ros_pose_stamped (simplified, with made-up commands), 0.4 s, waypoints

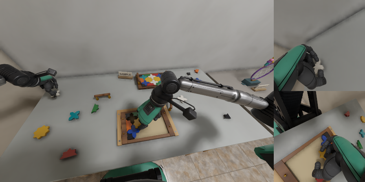R 309 -113 52, 10 -26 -96, -35 89 -28, 19, tips 17 23 106, 17 71 107, 6 44 74, -10 40 66, -21 39 59. L 577 385 51, 0 0 -100, -97 -23 0, 14, tips 17 -26 106, 17 -68 108, 6 -43 74, -10 -40 66, -21 -39 59. Base. Head -9 39. Camera 147 -13 455, 67 -12 -74, -16 -99 2
right_pose: {position: {x: 0.3089, y: -0.1128, z: 0.0523}, orientation: {x: -0.185, y: 0.972, z: -0.140, w: 0.025}}
right_gripper: {position: 0.0190}
right_thumb: {thumb_x: 0.0167, thumb_y: 0.0233, thumb_z: 0.1062}
right_index: {index_x: 0.0170, index_y: 0.0707, index_z: 0.1073}
right_middle: {middle_x: 0.0064, middle_y: 0.0437, middle_z: 0.0739}
right_ring: {ring_x: -0.0098, ring_y: 0.0400, ring_z: 0.0660}
right_little: {little_x: -0.0214, little_y: 0.0390, little_z: 0.0591}
left_pose: {position: {x: 0.5767, y: 0.3851, z: 0.0514}, orientation: {x: -0.785, y: 0.620, z: -0.001, w: 0.001}}
left_gripper: {position: 0.0142}
left_thumb: {thumb_x: 0.0170, thumb_y: -0.0264, thumb_z: 0.1064}
left_index: {index_x: 0.0171, index_y: -0.0677, index_z: 0.1081}
left_middle: {middle_x: 0.0065, middle_y: -0.0435, middle_z: 0.0741}
left_ring: {ring_x: -0.0100, ring_y: -0.0398, ring_z: 0.0663}
left_little: {little_x: -0.0213, little_y: -0.0391, little_z: 0.0594}
base: {forward: 0.0000, left: 0.0000, turn_left: 0.000}
head: {pan: -0.158, tilt: 0.682}

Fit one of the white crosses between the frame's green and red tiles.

right_pose: {position: {x: 0.3353, y: -0.2419, z: 0.0582}, orientation: {x: 0.119, y: 0.969, z: -0.213, w: -0.024}}
right_gripper: {position: 0.0191}
right_thumb: {thumb_x: 0.0173, thumb_y: 0.0230, thumb_z: 0.1066}
right_index: {index_x: 0.0170, index_y: 0.0708, index_z: 0.1073}
right_middle: {middle_x: 0.0064, middle_y: 0.0437, middle_z: 0.0740}
right_ring: {ring_x: -0.0099, ring_y: 0.0399, ring_z: 0.0655}
right_little: {little_x: -0.0211, little_y: 0.0390, little_z: 0.0591}
left_pose: {position: {x: 0.5888, y: 0.4110, z: 0.0542}, orientation: {x: -0.803, y: 0.596, z: -0.001, w: 0.001}}
left_gripper: {position: 0.0245}
left_thumb: {thumb_x: 0.0160, thumb_y: -0.0194, thumb_z: 0.1064}
left_index: {index_x: 0.0167, index_y: -0.0746, index_z: 0.1080}
left_middle: {middle_x: 0.0064, middle_y: -0.0434, middle_z: 0.0742}
left_ring: {ring_x: -0.0101, ring_y: -0.0399, ring_z: 0.0664}
left_little: {little_x: -0.0211, little_y: -0.0391, little_z: 0.0595}
base: {forward: -0.0001, left: -0.0001, turn_left: 0.000}
